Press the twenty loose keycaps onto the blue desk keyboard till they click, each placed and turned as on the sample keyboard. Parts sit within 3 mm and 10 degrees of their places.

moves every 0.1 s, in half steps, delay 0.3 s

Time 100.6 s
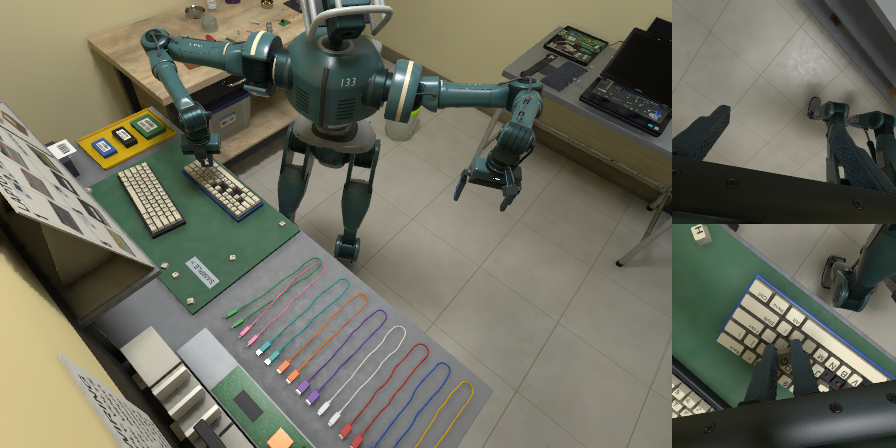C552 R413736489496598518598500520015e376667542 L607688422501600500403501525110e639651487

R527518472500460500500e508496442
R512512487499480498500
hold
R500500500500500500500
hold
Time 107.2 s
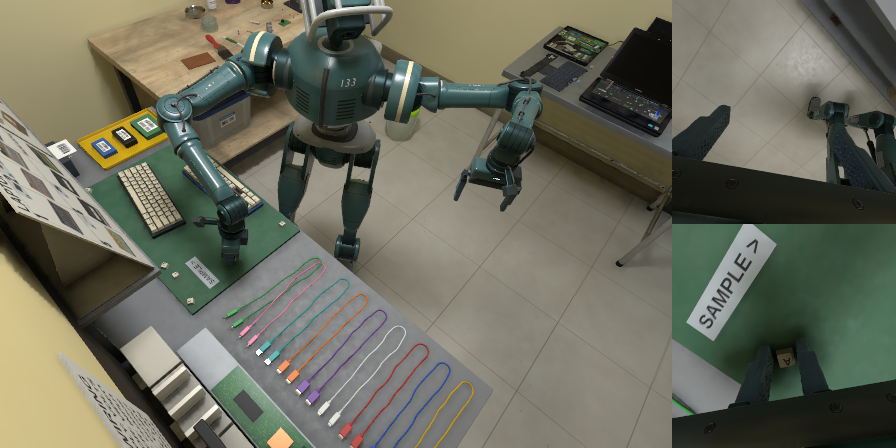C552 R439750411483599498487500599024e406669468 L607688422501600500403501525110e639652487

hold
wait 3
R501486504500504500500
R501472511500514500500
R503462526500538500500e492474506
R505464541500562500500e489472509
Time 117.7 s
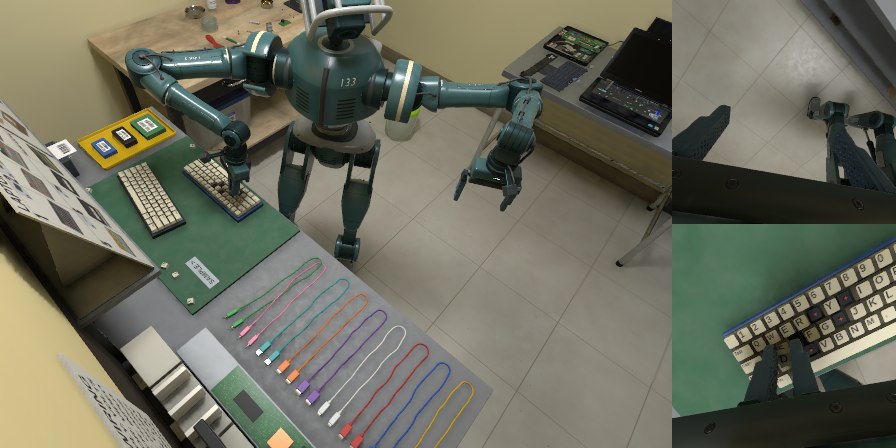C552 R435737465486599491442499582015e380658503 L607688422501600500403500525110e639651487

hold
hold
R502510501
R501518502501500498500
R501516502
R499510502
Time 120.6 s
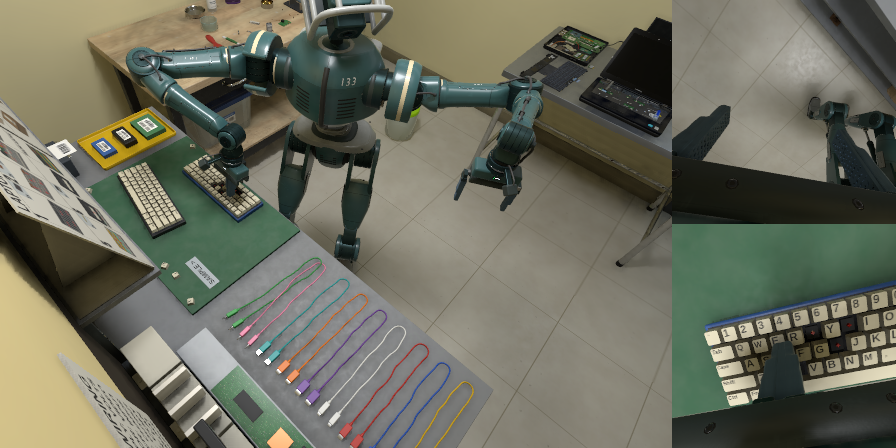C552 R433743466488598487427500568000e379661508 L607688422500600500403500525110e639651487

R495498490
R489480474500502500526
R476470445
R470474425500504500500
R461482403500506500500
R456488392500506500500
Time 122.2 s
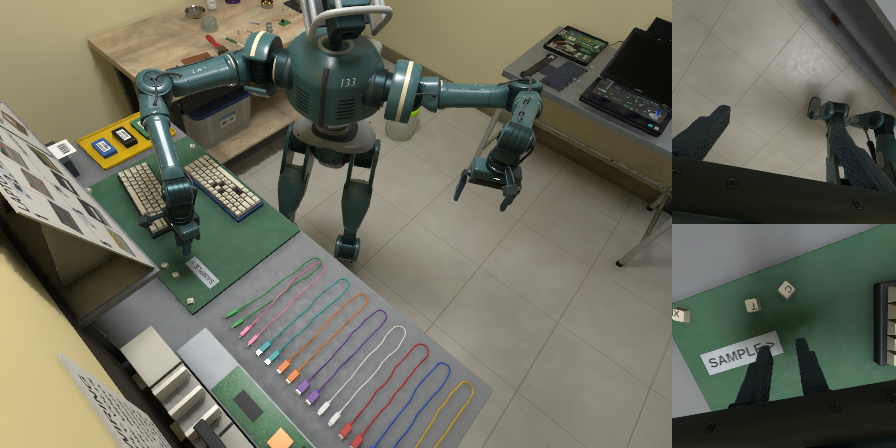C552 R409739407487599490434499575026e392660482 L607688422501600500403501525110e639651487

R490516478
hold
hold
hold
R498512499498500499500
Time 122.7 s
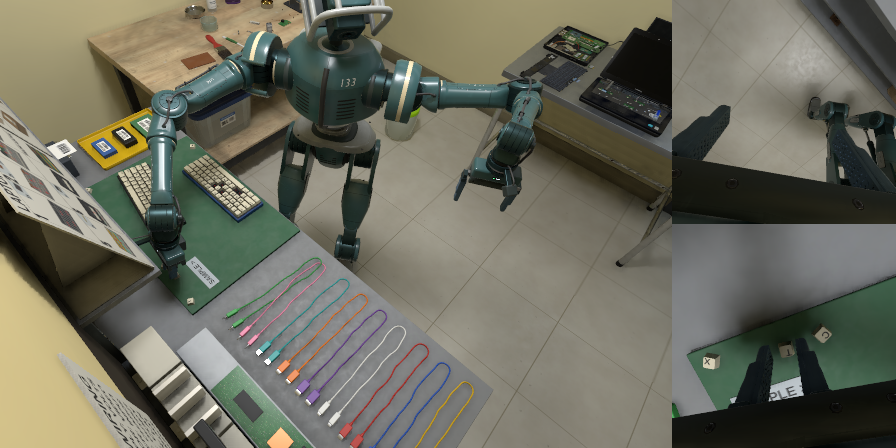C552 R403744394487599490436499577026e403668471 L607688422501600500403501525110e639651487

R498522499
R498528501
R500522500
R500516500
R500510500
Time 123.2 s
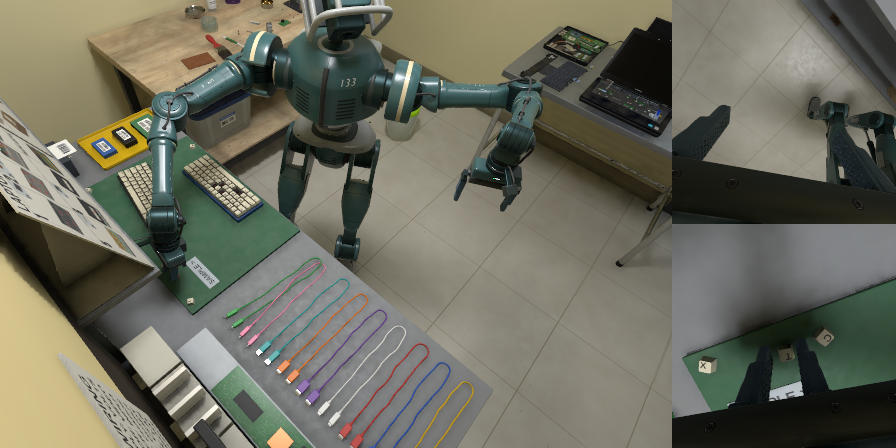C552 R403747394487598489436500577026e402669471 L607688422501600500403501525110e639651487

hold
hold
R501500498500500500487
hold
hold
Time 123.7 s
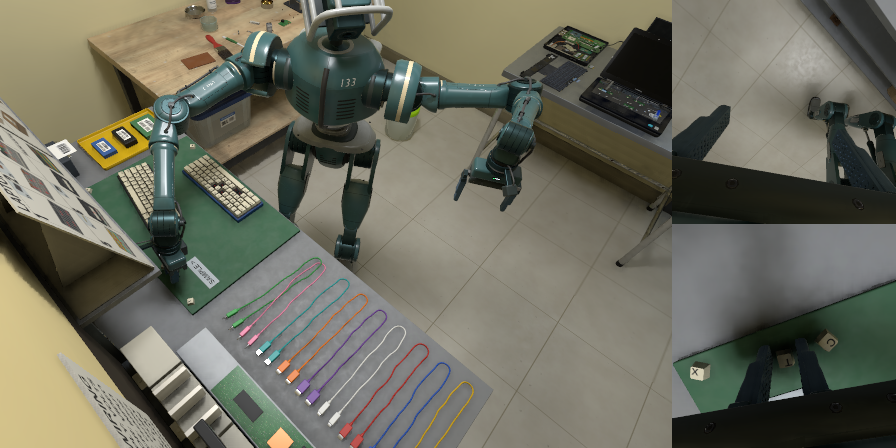C552 R403750394487598489436500577026e403671471 L607688422501600500403501525110e639651487

R500500500500500500495
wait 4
R502486507500504500500
R504470514500514500500
R510460532500536500500
R515462548500560500500
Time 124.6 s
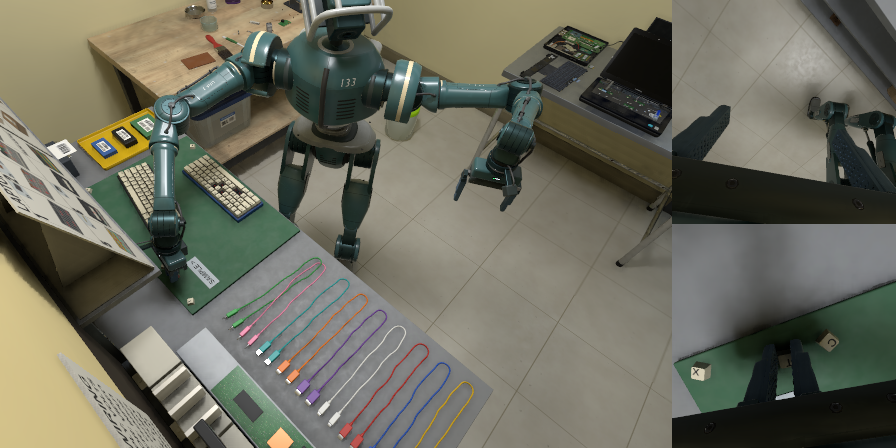C552 R403750394487598489436500577015e403671470 L607688422501600500403501525110e639651487

R521466564500576500500e473460528
R524472576501586498500e472464532
R524478582501590498500e475468530
R526484582501592498500
R526486582501592498500
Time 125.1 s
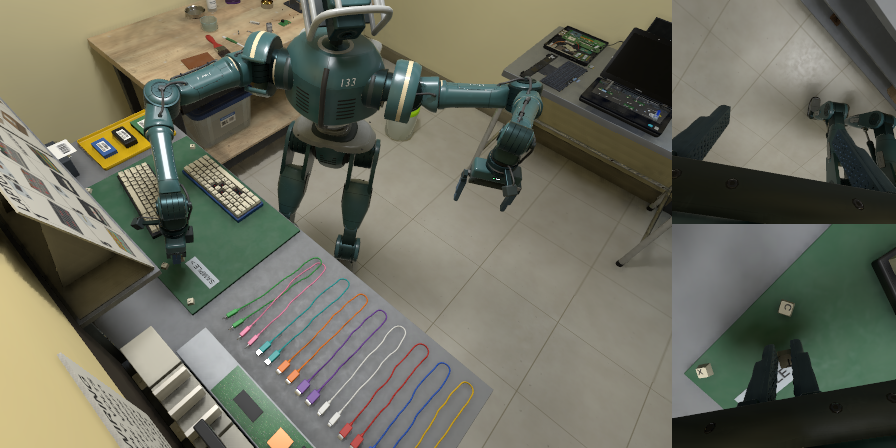C552 R407740405483598495478501597015e398663476 L607688422501600500403501525110e639651487

R528488585502592499500
R527492587502592499500
R528494585501590498500
R526498584501590498500
R526498584502592499500e474494549
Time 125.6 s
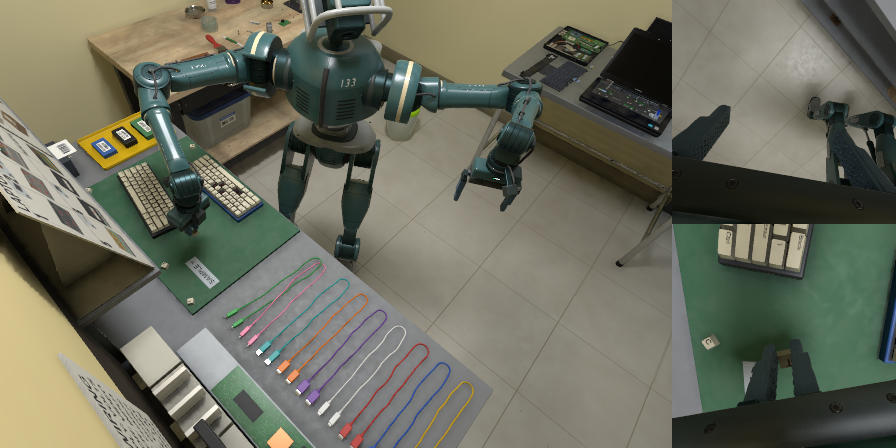C552 R413736427486599509556500583015e391657485 L607688422501600500403501525110e639652487

R526500584502592499500
R528502583500590500500
R528506583500590500500
R526508582502590499500
R523510578502586499500
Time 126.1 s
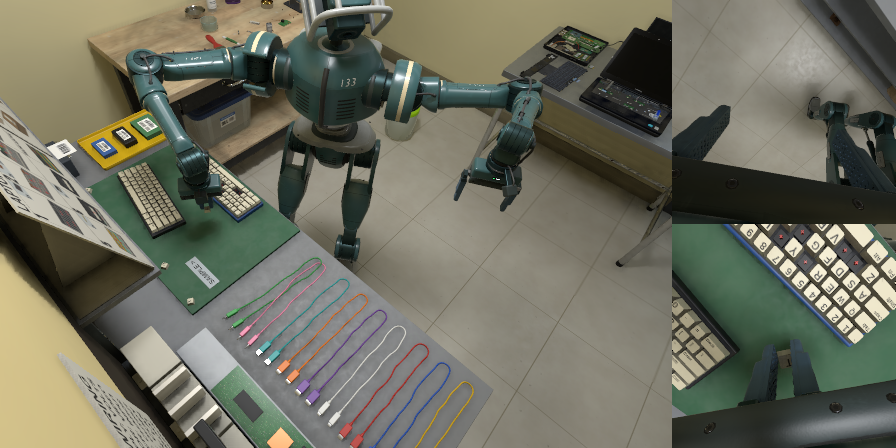C552 R420735449498599517599500515015e383656498 L607688422501600500403500525110e639651487

R521514571501578498500e484514568
R516518553500560500500
R511518532500542500500
R506512516502524499500
hold
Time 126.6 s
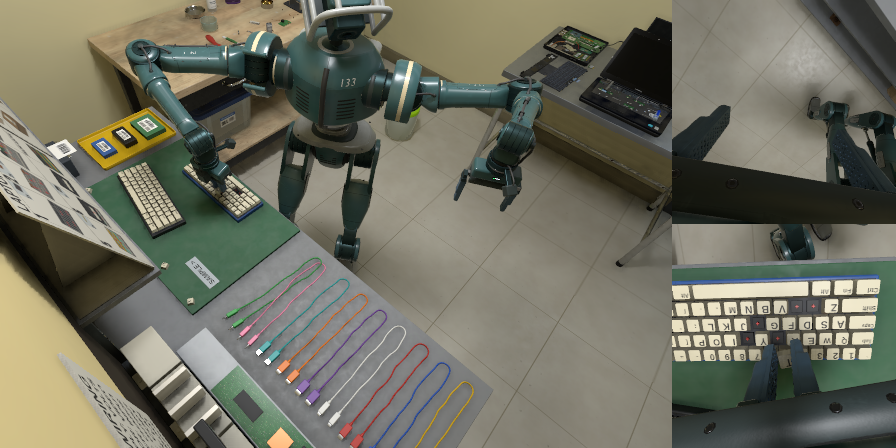C552 R426738469511598514582499443015e377660516 L607688422501600500403501525110e639651487

hold
hold
R499508498
R499514498499498502500
R498514499
R498510499
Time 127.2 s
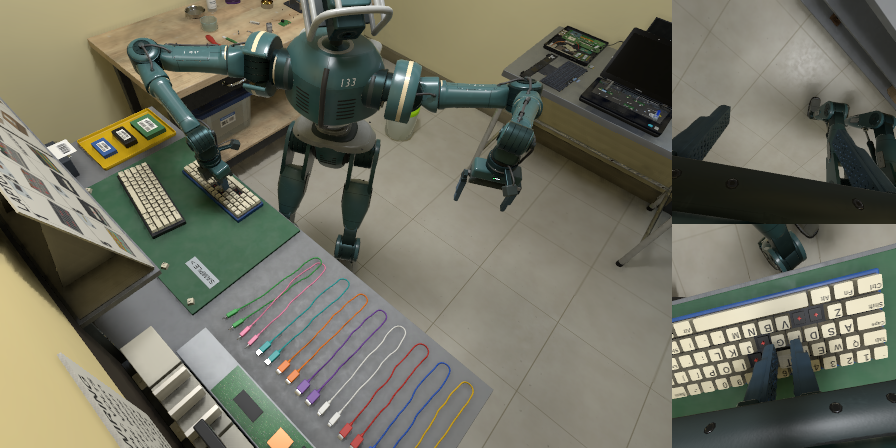C552 R427740472513598513573500432015e376662521 L607688422501600500403501525110e639651487

hold
R500502500500500500510
R500500500500500500506
hold
R500500500
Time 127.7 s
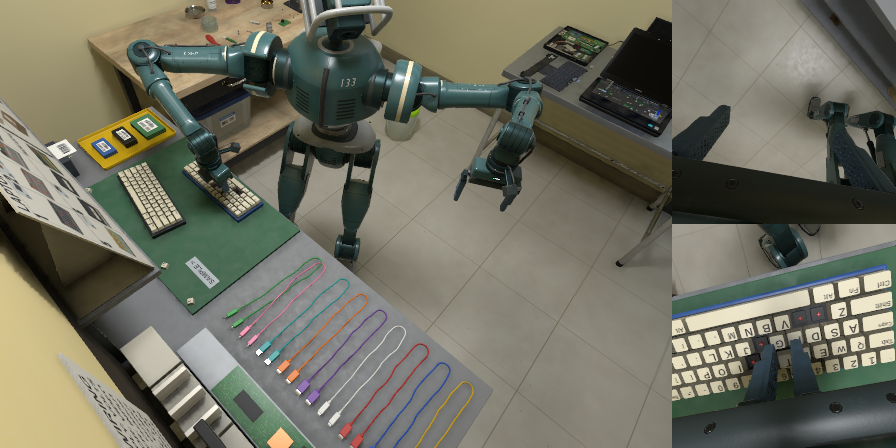C552 R427742472512598513574500432015e376662520 L607688422501600500403501525110e639651487

hold
hold
R500494500
R498490499501500498479
R498492499
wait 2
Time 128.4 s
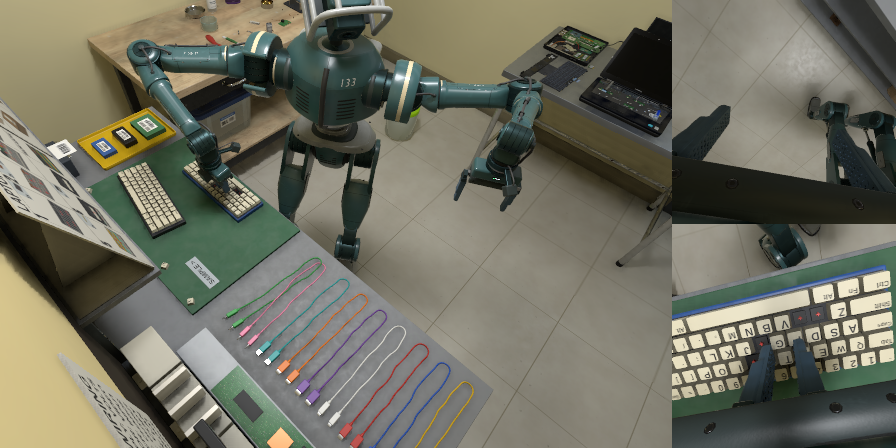C552 R427742472512598513574500433021e376662520 L607688422501600500403501525110e639651487

hold
R500506500
R500514500
R500520500
R500520500
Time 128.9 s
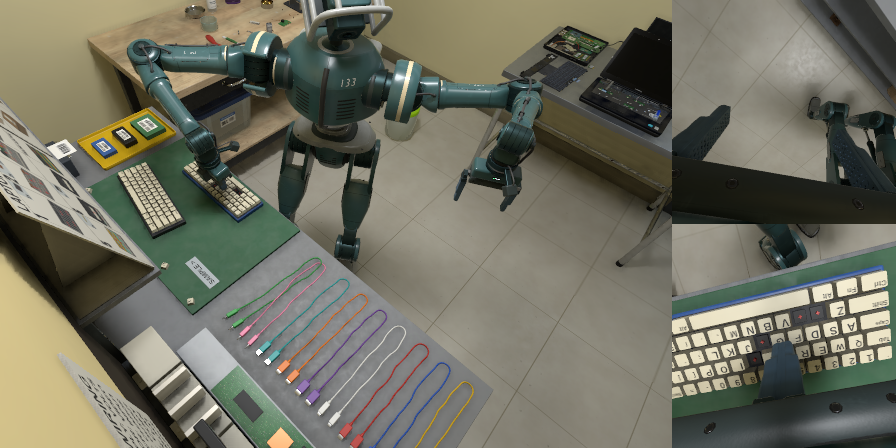C552 R427741472513598513574499432000e376662520 L607688422501600500403501525110e639651487

R499520502
hold
hold
R496498491500502500500
R490480476500508500526
R478472446500520500500
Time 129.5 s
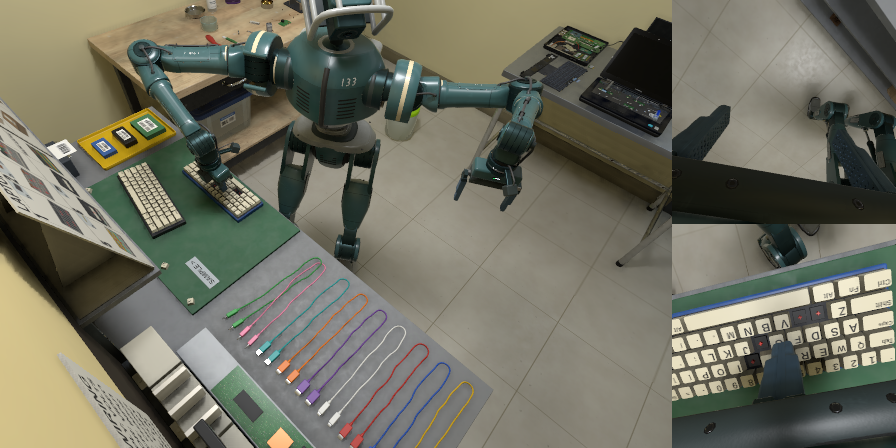C552 R427743472513598513574499433000e376662520 L607688422500600500403500525110e639651487

R469474427500532500500e508482465
R462482408500540500500e512478451
R457488398500544500500e513486448
R454494393500548500500e517494440
R456498394500548500500
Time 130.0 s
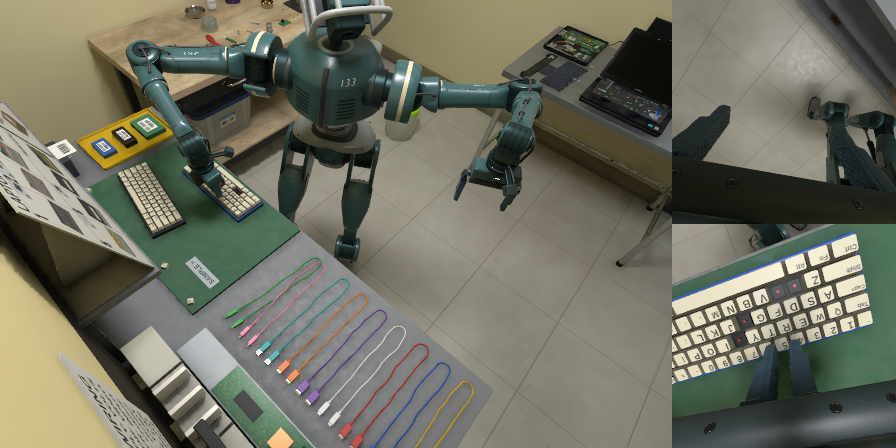C552 R423738462514598511564500423018e377661516 L607688422501600500403501525110e639652487

R456502394498548499500
R454504393498548499500
R454510393499548502500
R456512394499546502500
R458516400500544500500
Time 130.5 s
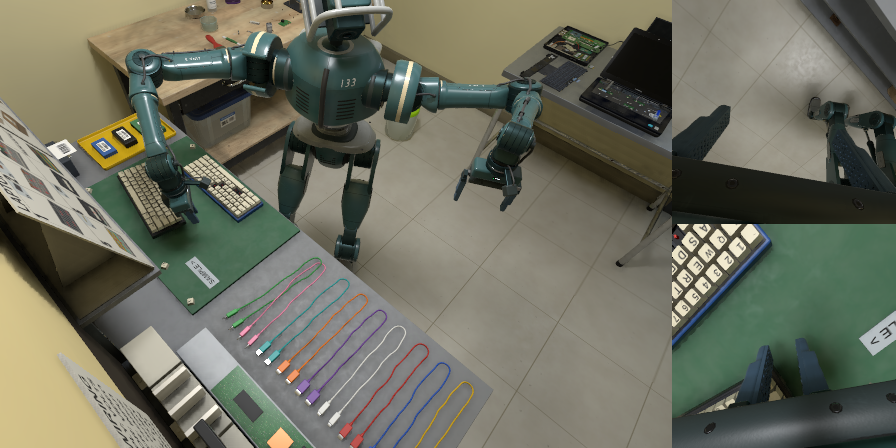C552 R411737434518598505527500404026e382659500 L607688422501600500403501525110e639652487

R461518410498542499500
R471524433498532501500
R481524457499522502500
R491516481499512502500
R498506493
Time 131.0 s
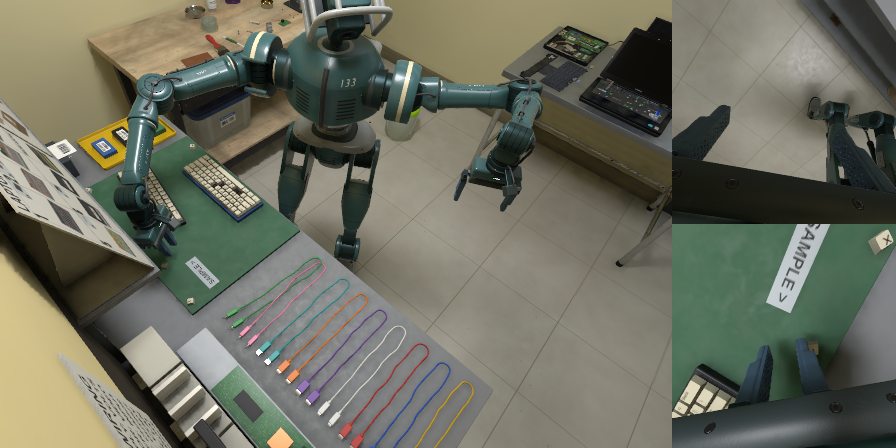C552 R401740410519598499490501401026e393665481 L607688422501600500403501525110e639652487

hold
hold
R498512501500498500500
R498524501
R500528500500498500500
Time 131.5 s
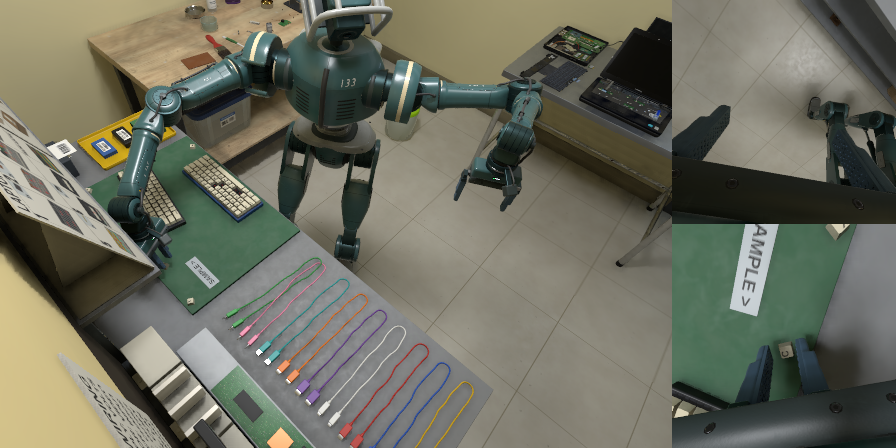C552 R398743402518598496476500403026e397668476 L607688422501600500403501525110e639652487

R501522498
R500516500
R500510500
hold
hold
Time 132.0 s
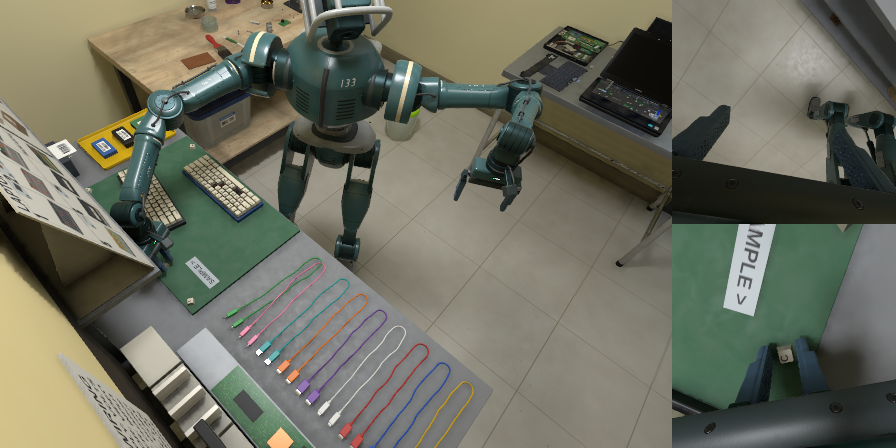C552 R397748402518598496477500403026e398671475 L607688422501600500403501525110e639652487

R500500500500500500487
hold
hold
hold
R500500500500500500495
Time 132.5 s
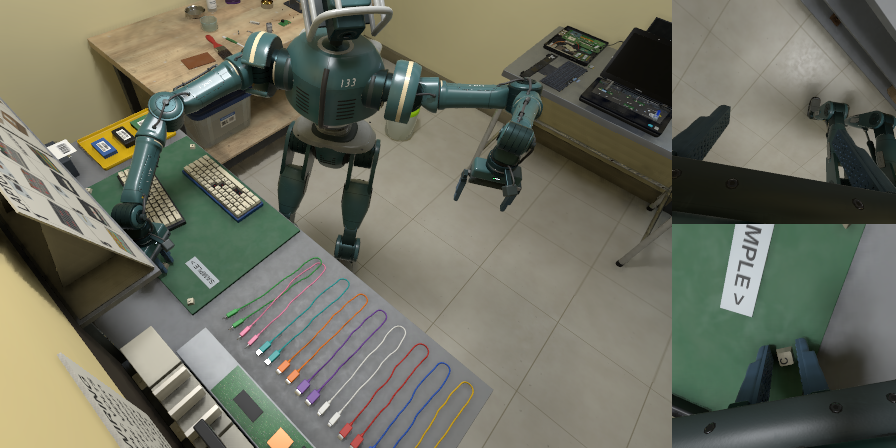C552 R397750402518598496477500403022e399672475 L607688422501600500403501525110e639652487

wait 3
R503486505500496500500
R506470514500488500500
R516460532500466500500
R525460551502442501500e472460532
R535462566502424501500
R540468578501416498500
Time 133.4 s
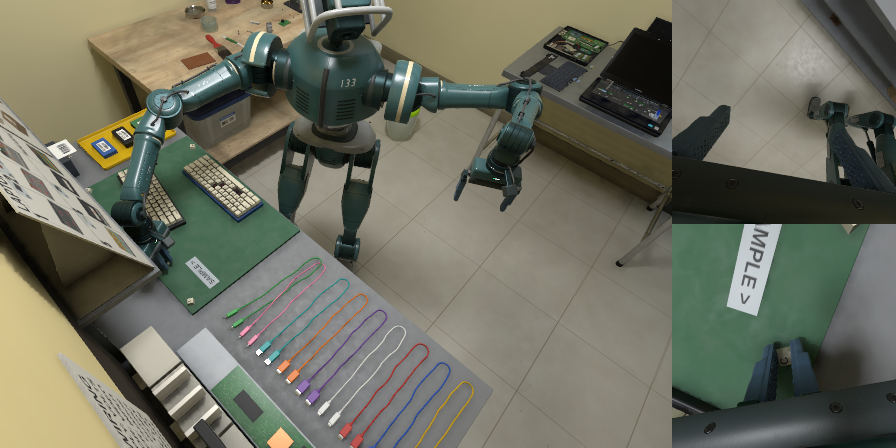C552 R398748402518598496479500402015e397670476 L607688422501600500403501525110e639652487

R542478585501412498500
R544482586502412501500
R546486586502412501500
R545488588502410501500
R543492587501412498500
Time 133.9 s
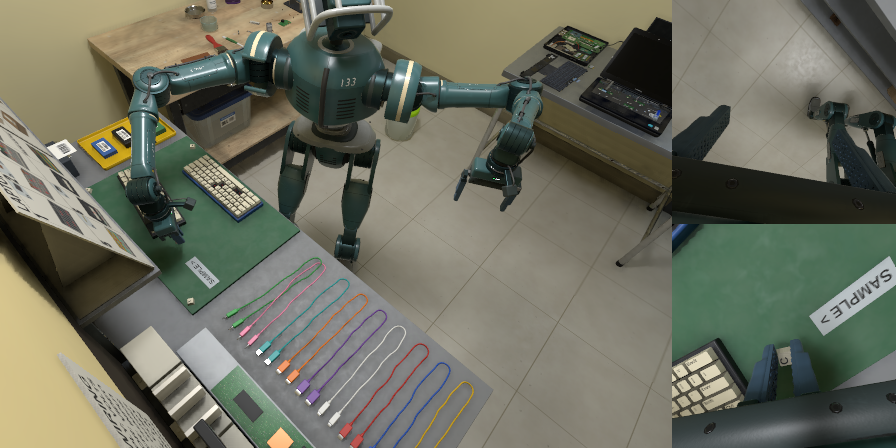C552 R407738421516598508545500411015e388661488 L607688422501600500403501525110e639651487

R546494586501412498500e487486532
R546498586502412501500
R546500586502412501500
R543504587502412501500
R544506586502414499500
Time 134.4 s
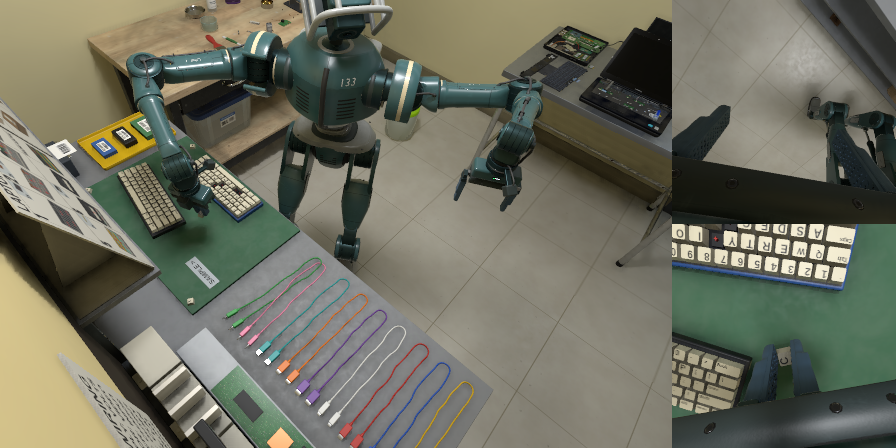C552 R419735443506598517596499471015e383658498 L607688422501600500403501525110e639651487

R543510581502418499500
R537514573500426500500e498502506
R528518554500442500500e501504498
R519520535501458498500e502502494
R510514517502478499500e502504494
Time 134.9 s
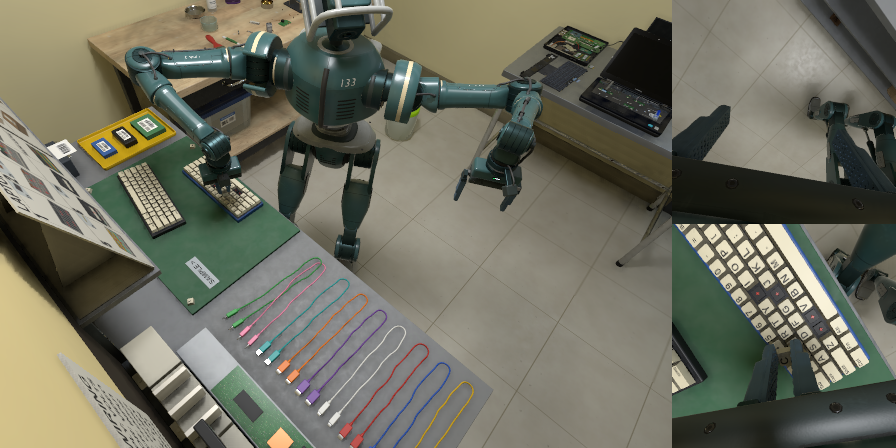C552 R430736466492598516588499548015e380658503 L607688422501600500403501525110e639652487

hold
hold
hold
R498508499
R498516499
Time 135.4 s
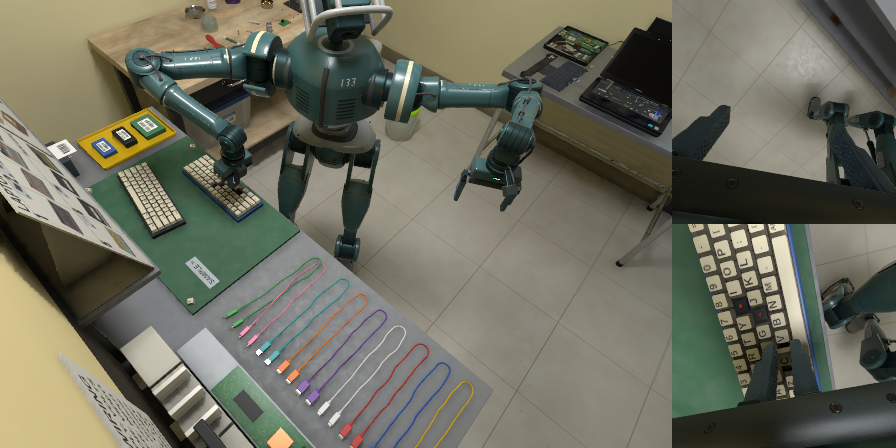C552 R435739474488598513568499574015e381659503 L607688422501600500403501525110e639651487

R500516500
R500510500
R500506500
R500504500498500499510
R500500500498500499506
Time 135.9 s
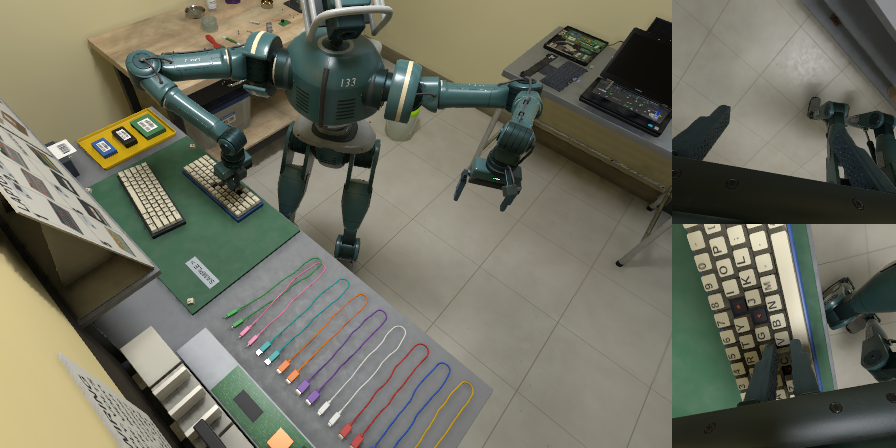C552 R434742474488598513568499573015e381660502 L607688422501600500403501525110e639651487

hold
R500500500
hold
hold
hold
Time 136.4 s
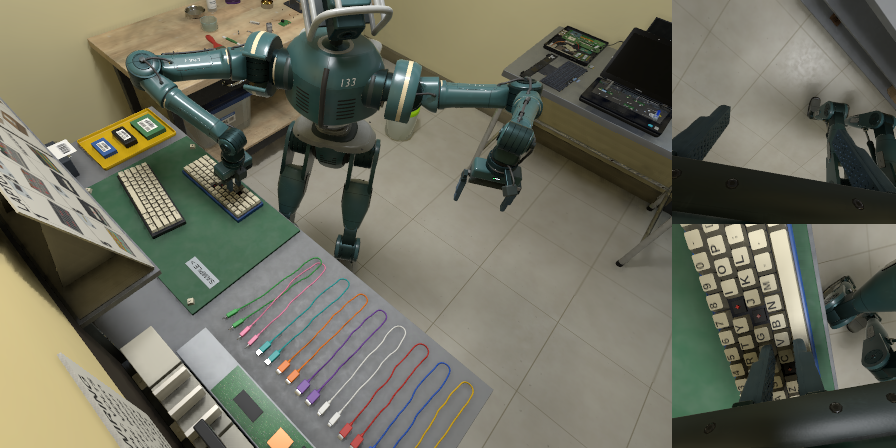C552 R434742474488599512568499573021e381660502 L607688422501600500403501525110e639651487

R499494502501500502500
R499490502501500502479
R499492502
hold
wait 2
R500506500
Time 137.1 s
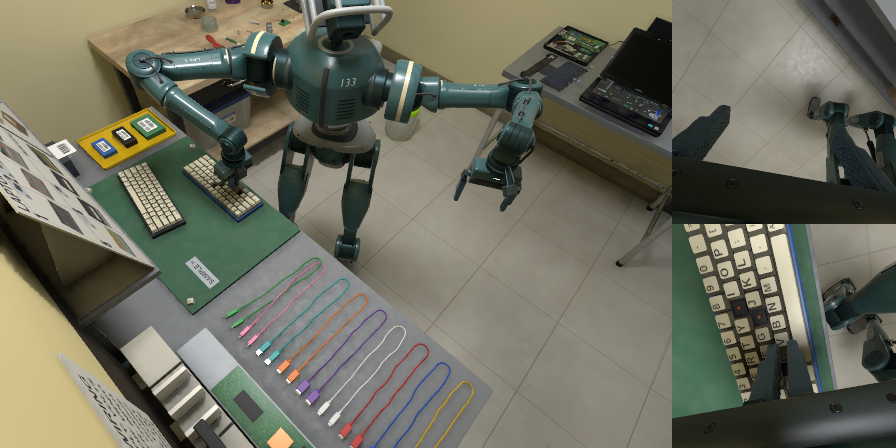C552 R434741475487598513568500573004e381660502 L607688422501600500403501525110e639651487

R500514500
R500518500
R500520500
R498520499
hold
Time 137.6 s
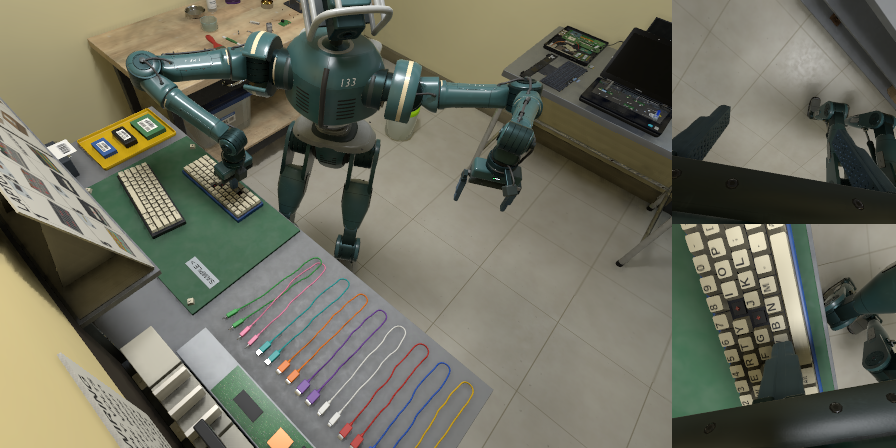C552 R434742475487598513568500573000e381660502 L607688422501600500403501525110e639651487

hold
R487500502500498500500
R473482507499496502526
R447472518499486502500
R427474529500474500500
R409482542500464500500
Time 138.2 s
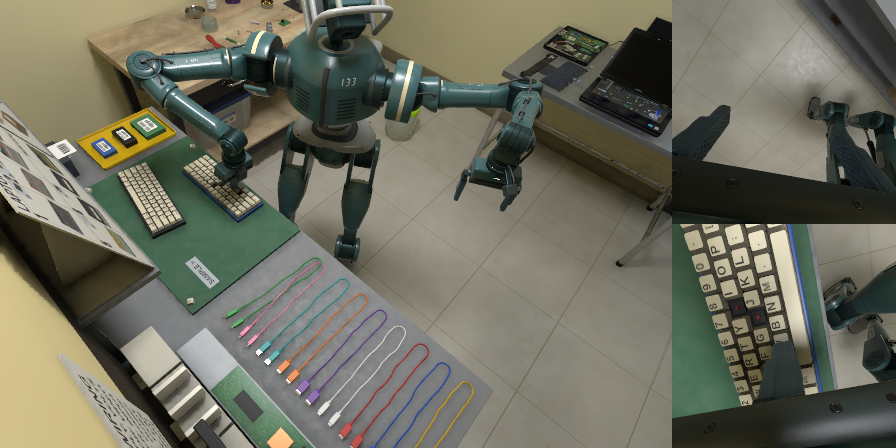C552 R434742475487598512567500574000e380660503 L607689422501600500403501525110e639652487

R402488553502460501500
R405494564502460501500
R410498574502460501500
R418500583501460502500
R424504590501458502500
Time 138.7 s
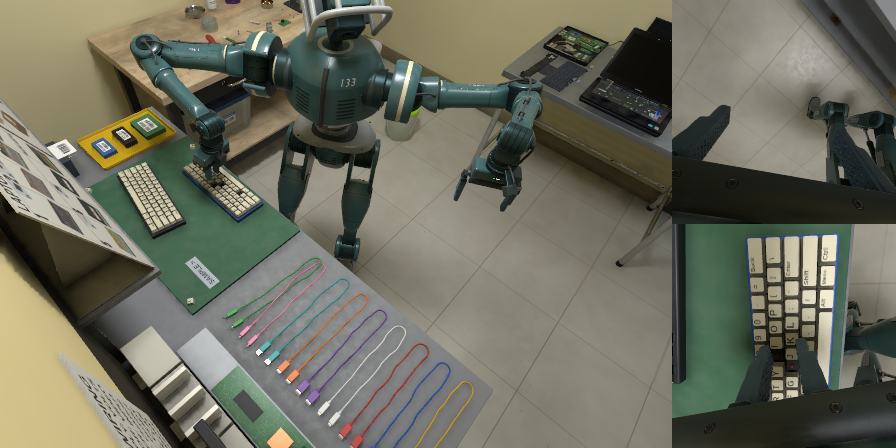C552 R414737483484598508548500588026e375664534 L607688422501600500403500525110e639652487

R434508598502458501500
R443510602502458501500
R459514600501462502500e612494611
R472518592501466502500e600472587
R484520570502472501500e567452555
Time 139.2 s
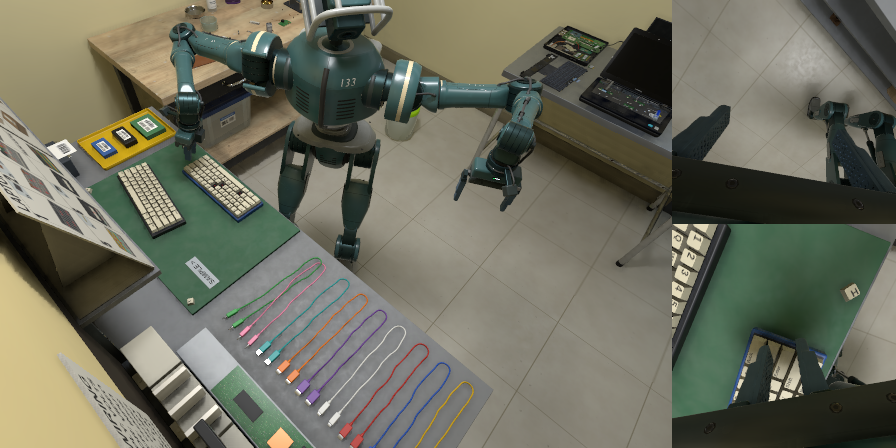C552 R394738505483599502513500599026e392676577 L607688422501600500403500525110e639651487

R492520548502480501500e538450528
R498514522500488500500e516468511
R500506508500496500500
hold
hold
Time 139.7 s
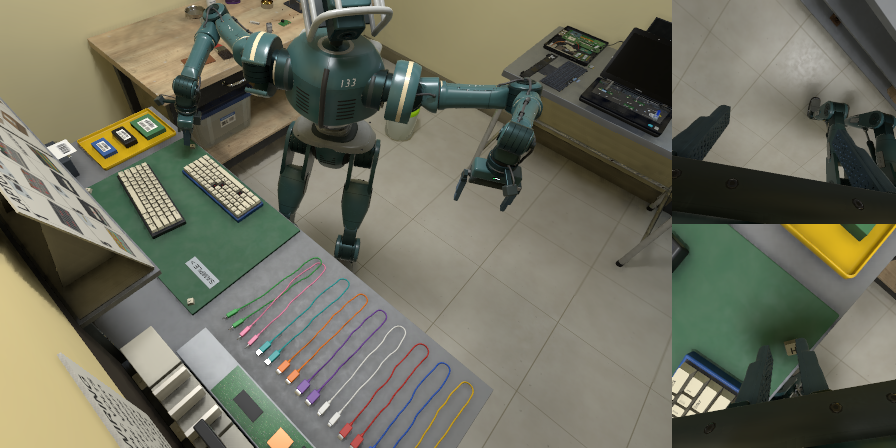C552 R387742525482598498485500599026e413668597 L607688422501600500403501524110e639652487

hold
hold
R501500498
hold
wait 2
R500512500
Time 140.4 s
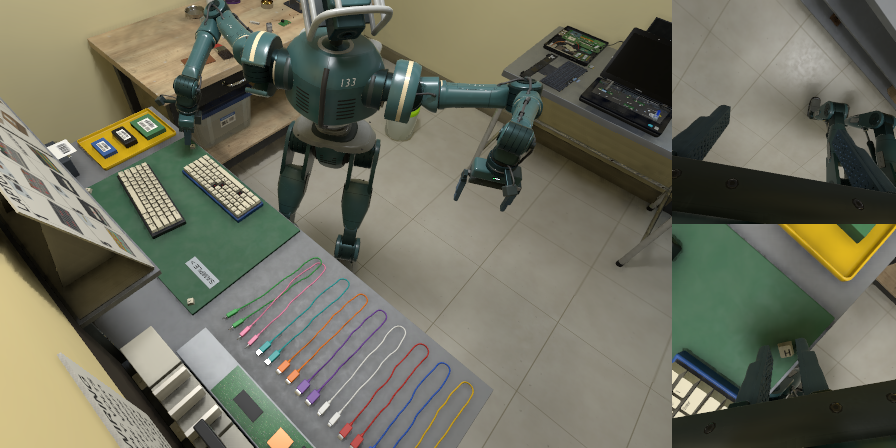C552 R387743526482598497484500599026e414667597 L607688422501600500403501525110e639651487

R500524500498498499500e488490490
R500528500e483484487
R500524500e484486489
R500516500e485488487
R500510500e487486488
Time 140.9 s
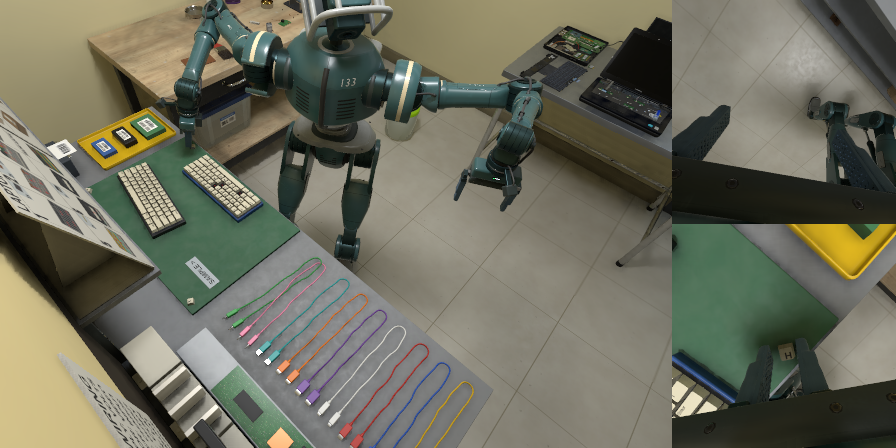C552 R387746526483598497483500599026e413666597 L607688422501600500403501525110e639651487

R500504500e493494494
Re499502498
hold
R500500500500500500487
hold
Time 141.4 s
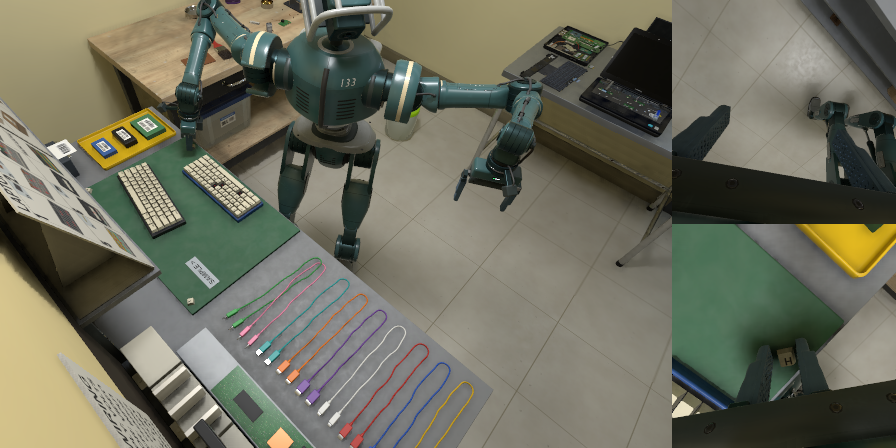C552 R387749526483598497483500599026e409663594 L607688422501600500403501525110e639652487

hold
hold
R500500500500500500495
hold
hold
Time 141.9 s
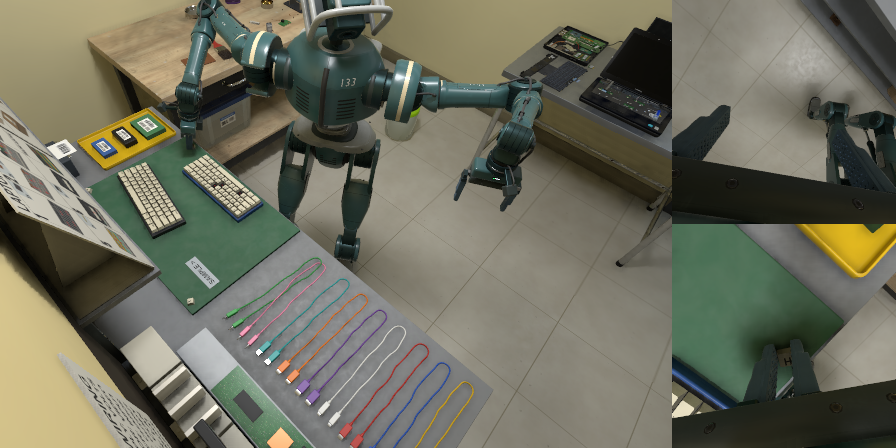C552 R387749526483598497483500599016e409663594 L607688422501600500403501525110e639651487

hold
R500486494501506498500
R502470486501514498500
R507462469500538500500
R512462451500562500500e449530460
R519466435502582501500e423542434
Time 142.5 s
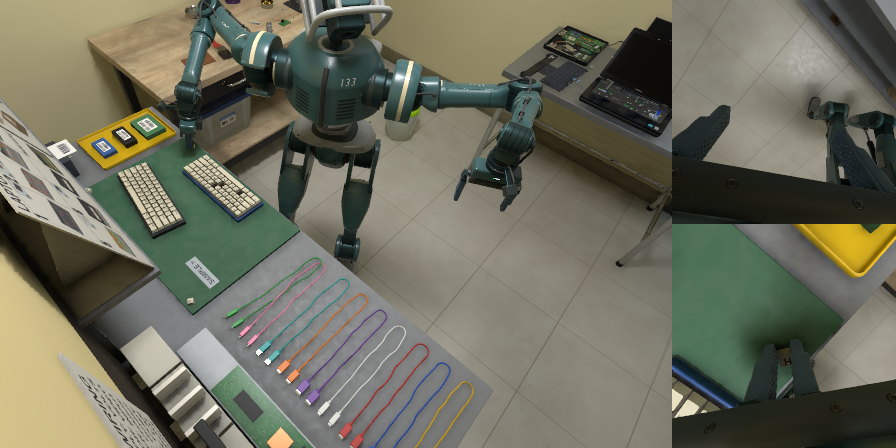C552 R387747525483599497486500599015e409663594 L607688422501600500403501525110e639651487

R525470426502590501500e412538414
R535476423500596500500
R542484425500596500500
R548488426500596500500
R553492430500596500500
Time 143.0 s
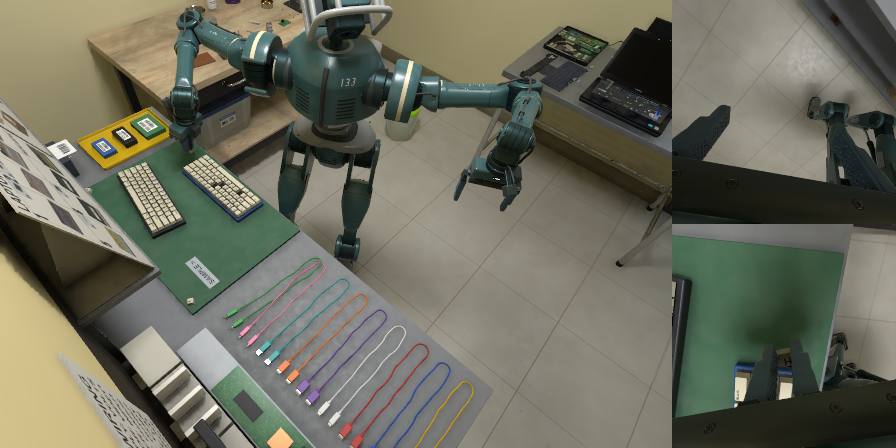C552 R392738510485598509548499588015e395670581 L607688422501600500403501525110e639651487

R558494436500596500500
R563498439498596499500
R569502443498596499500
R569504447500596500500
R569508455500590500500
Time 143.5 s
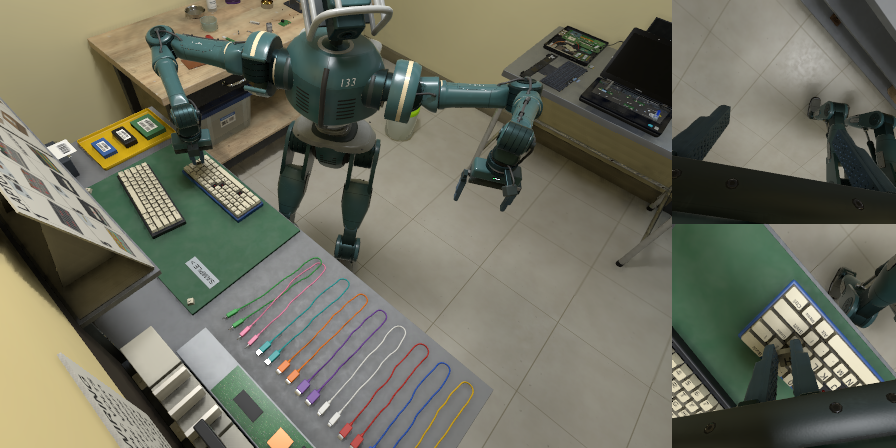C552 R406736492497598519598499521015e378668552 L607688422501600500403501525110e639651487

R562510464500582500500e495490444 Le500502500
R549514475498566499500
R532514484500546500500
R516512494501524498500
hold
